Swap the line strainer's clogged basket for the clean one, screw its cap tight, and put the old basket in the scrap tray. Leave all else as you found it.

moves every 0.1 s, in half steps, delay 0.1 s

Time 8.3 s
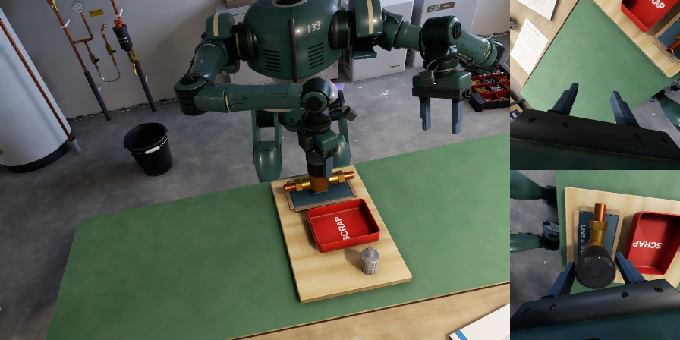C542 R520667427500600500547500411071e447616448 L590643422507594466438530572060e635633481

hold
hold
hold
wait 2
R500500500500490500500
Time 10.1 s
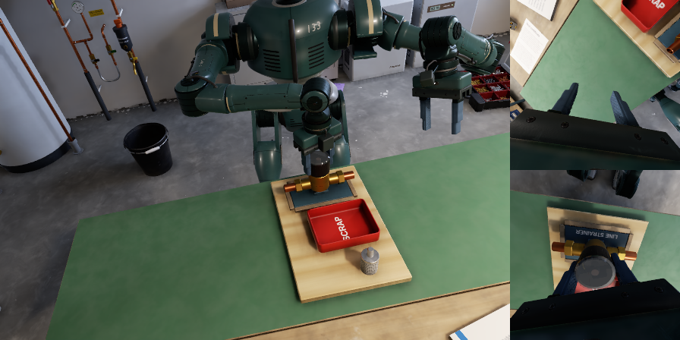C542 R520667426500600500582500557057e448616447 L590643422507594466438530572060e635633481

R502498501501388498500
R502496501501386498500
R502496501501386498500
R502496501501388498500
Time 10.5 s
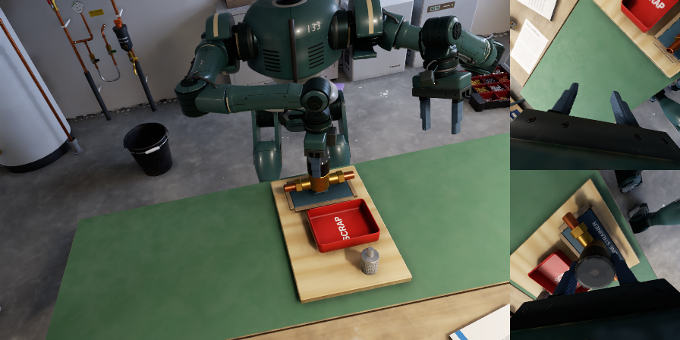C542 R520667426500600500516500599057e448617447 L590643422507594466438530572060e635633481

R502496501501388498500
R502496501501386498500
R502496501501388498500
R502496501501388498500
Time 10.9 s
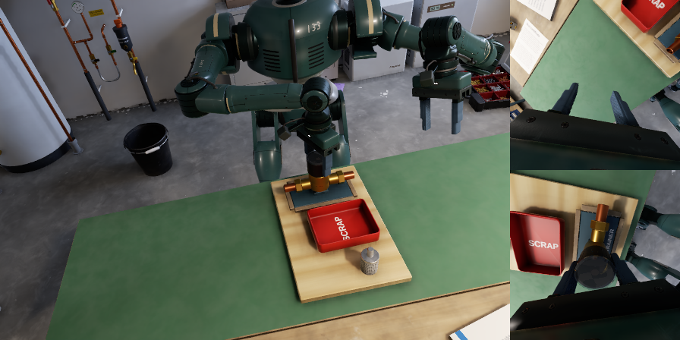C542 R520667426500600499440500580057e448617447 L590643422507594466438530572060e635633481

R502494501501386498500
R502494501501386498500
R502494501500386500500
R502494501500388500500
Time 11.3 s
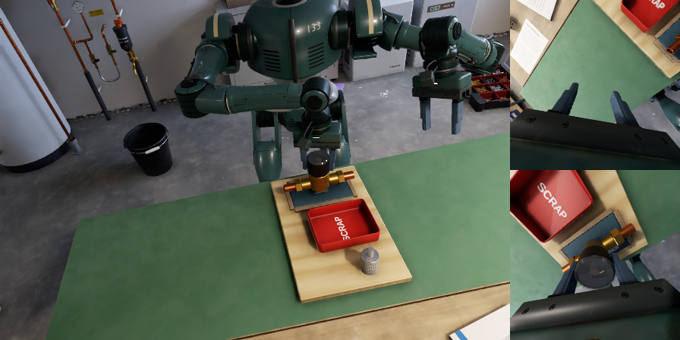C542 R520667426500600499401500512057e448617447 L590643422507594466438530572060e635633481

R500494500502388501500
R500492500500386500500
R499492502500390500500
R500492500500410500500
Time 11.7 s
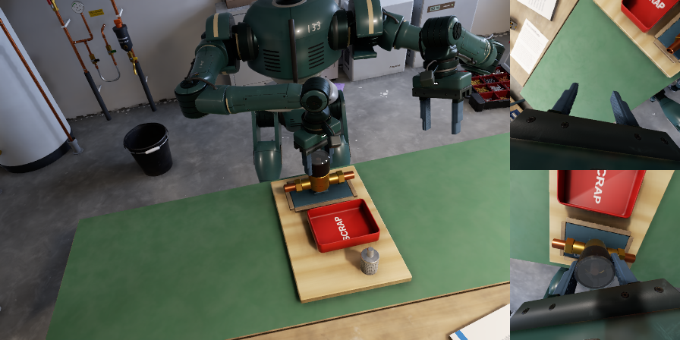C542 R520667426500600500423500437057e447617447 L590643422507594466438530572060e635633481

R500492500500434500500
R500492500500464500500
hold
hold
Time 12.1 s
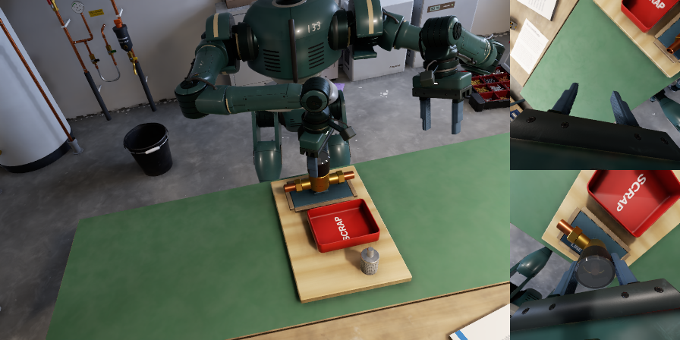C542 R520667426501600500454500411057e447618447 L590643422507594466438530572060e635633481

hold
R500496500500500500512 L499500502499488504500e503492503
R500498500500504500500 L500500500499472510500e508482507
R498498499500522500500 L500500500497454516500e514472514
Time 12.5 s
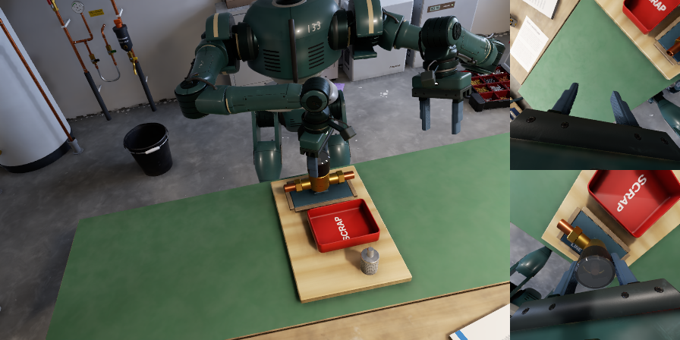C542 R520666426501600499454500411061e447618447 L590643422507594466434530569060e635632481

R497504501502548501500 L502502501495442520500e514466515
R498502499502578501500 L500500500495436521500e514468515
R500502500502600501500 L500498500496436522500
R500502500500612500500 L500500500498448518500
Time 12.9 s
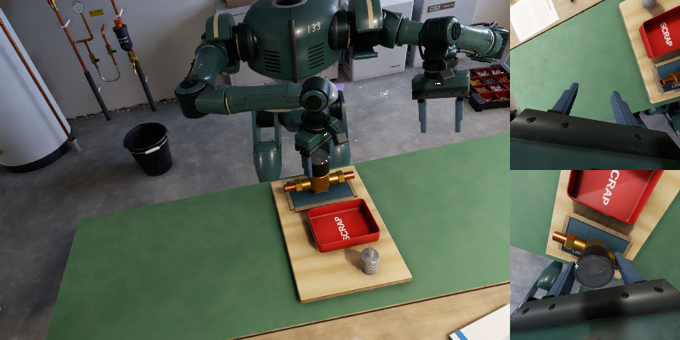C542 R520666426501600500428500430069e447618447 L590643422507594466411521540060e638626484

R500500500500616500500 L500500500497462514500
R499500502500616500500 L500500500497480508500
R499500502500614500500
R500500500500614500500
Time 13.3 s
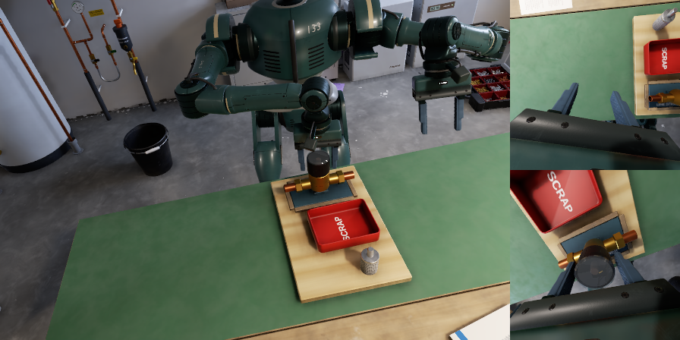C542 R520667426501600500401501514069e447618447 L590643422507594466401512513060e638626484

R500500500502616501500
R500500500502616501500
R500500500500614500500
R500500500500616500500
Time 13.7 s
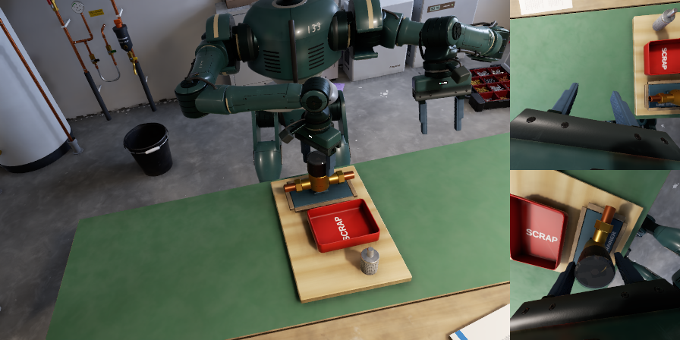C542 R520667426500600500443500582069e448617447 L590643422507594466402512513060e638626484

R500500500500616500500
R500500500500614500500
R500500500500616500500
R500500500500616500500
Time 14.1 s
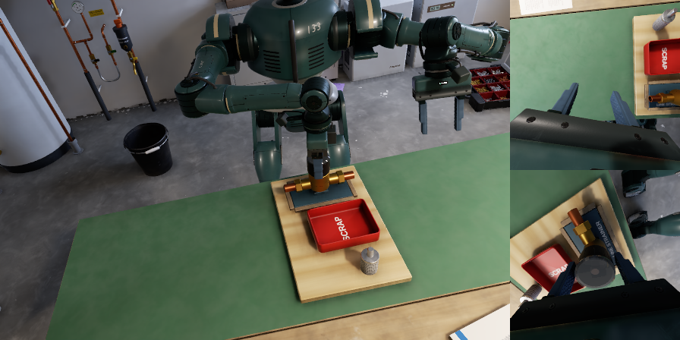C542 R520667426500600500521500598069e447617447 L590643422507594466402512513060e638626484

R500500500500614500500
R500500500500616500500
R500500500500614500500
R500500500500614500500
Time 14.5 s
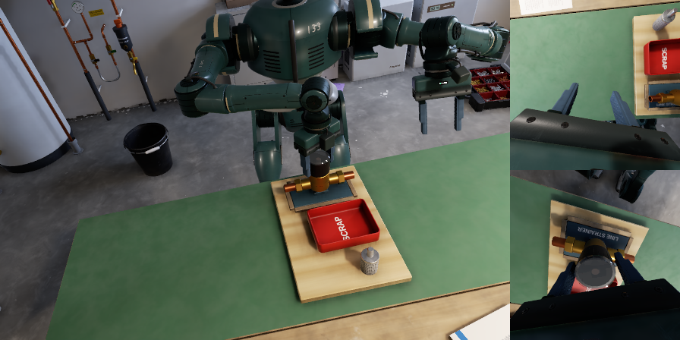C542 R520667426500600500581500559069e447617447 L590643422507594466402512513060e638626484

R500500500502614501500
R500500500502616501500
R500500500500616500500
R502500501500616500500
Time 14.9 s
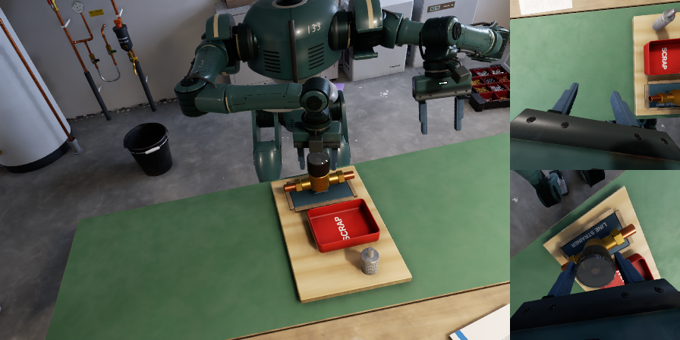C542 R520667426500600500596500471069e447617447 L590643422507594466402512513060e638626484

R500500500500614500500
R500500500500616500500
R500500500500612500500
R500500500500592500500
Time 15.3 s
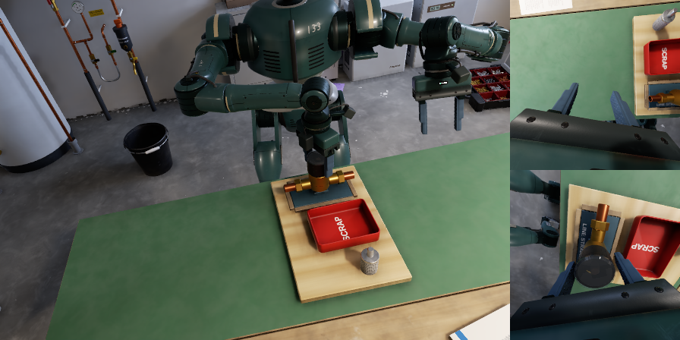C542 R520667426500600500553500415069e447616448 L590643422507594466402512513060e638626484

R500500500500566500500
R500500500500538500500
hold
hold
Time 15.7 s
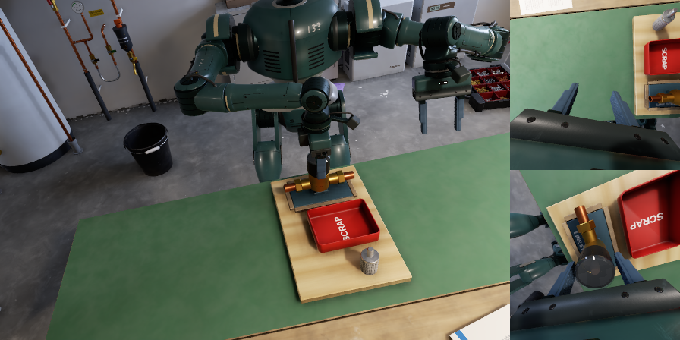C542 R520667426501600500505500400069e447616448 L590643422507594466402512513060e638626484

hold
R500500500500498500476
hold
hold
hold
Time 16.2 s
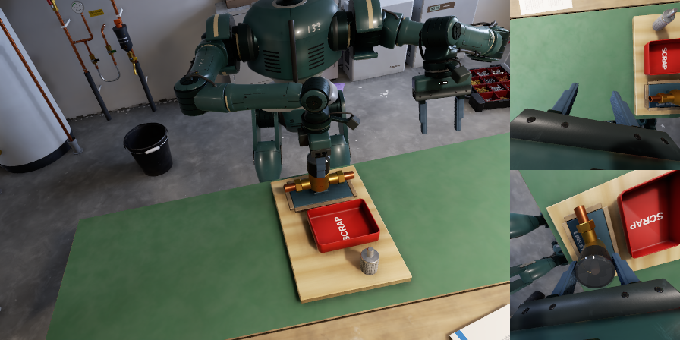C542 R520667426501600500505500400058e447616448 L590643422507594466402512513060e638626484

hold
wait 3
R500500500500488500500
R500500500500466500500
R500500500500438500500
